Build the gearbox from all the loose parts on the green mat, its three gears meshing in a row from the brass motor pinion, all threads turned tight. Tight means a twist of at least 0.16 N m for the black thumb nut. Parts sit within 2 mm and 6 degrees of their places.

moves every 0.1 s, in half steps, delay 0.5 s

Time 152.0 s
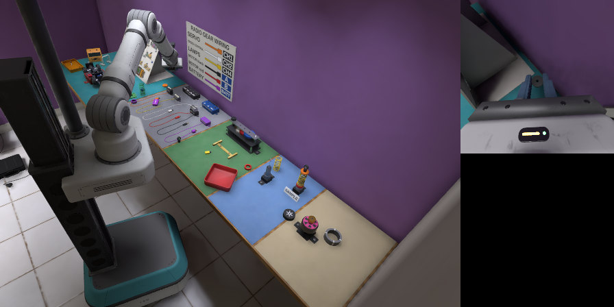C543 R430688644494567574600500508022e422591528

R567484400
R568496398498506499500
R570500399498506499500
R569502401500508500500
R569502401500508500500
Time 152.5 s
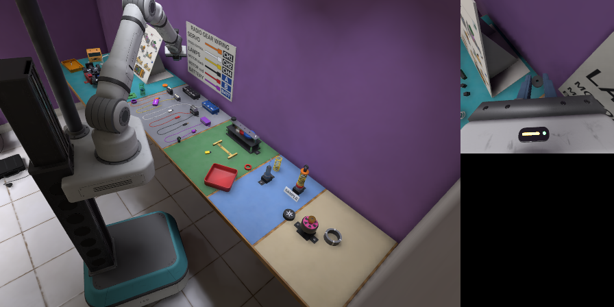C543 R441670627494567574600500508022e427571514

R569500401500510500500
R569500401497510501500
R569500401498512499500
R570502399500512500500
R570500399500512500500
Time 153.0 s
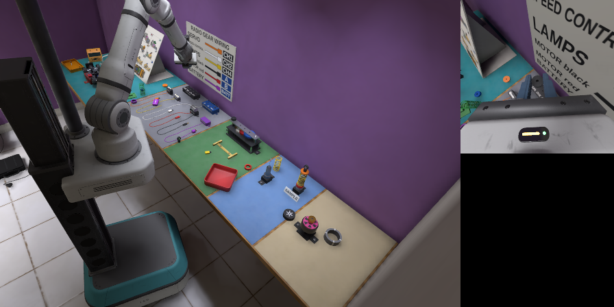C543 R458670602498567575600500502022e435561501

R570500399500512500500
R569500401498514499500
R569500401500516500500
R571500401500516500500
R572500400500516500500
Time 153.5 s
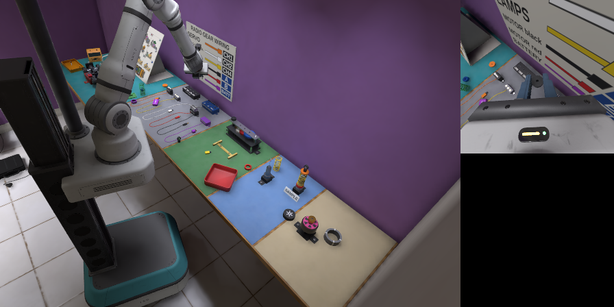C543 R476670576505567574600500493022e442555488

R570500399498518499500
R570500399498518499500
R569500401500518500500
R572500400500520500500
R570500399500520500500
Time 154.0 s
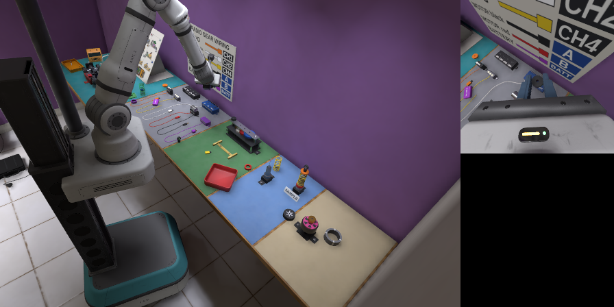C543 R493670551515567573598500480022e448551475

R570500399498520499500
R572500400498520499500
R572500400500520500500
R570504399500520500500
R570508399500518500500
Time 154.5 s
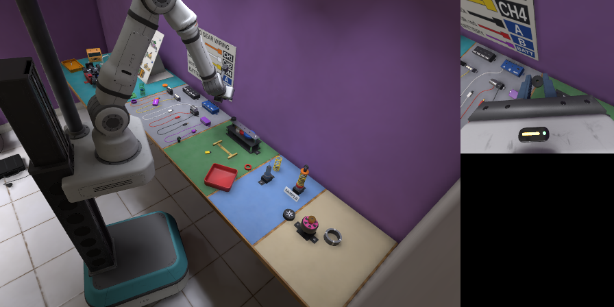C543 R513670523528567569593500463022e454550463

R569518403498518499500
R564530410498516499500
R549544430500512500500
R533554452
R514552477
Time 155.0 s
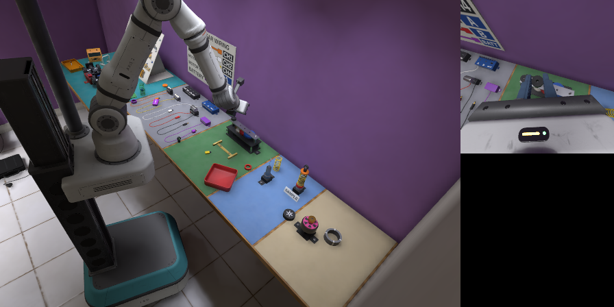C543 R528670500537567564586500450022e460551452

R504540493
R500522500
hold
hold
hold
